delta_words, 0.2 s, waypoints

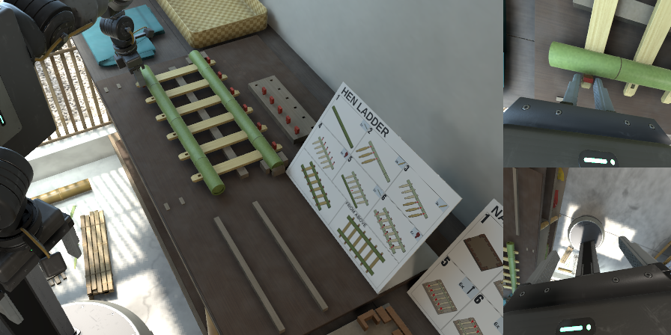R -295 669 388, 0 100 0, -48 0 -88, 110. L -350 1041 1329, 15 98 8, 46 0 -89, 26. Base. Camera 1092, 0 74 67, 100 0 0

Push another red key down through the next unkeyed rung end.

R right 0 L up 6 tipaway 0
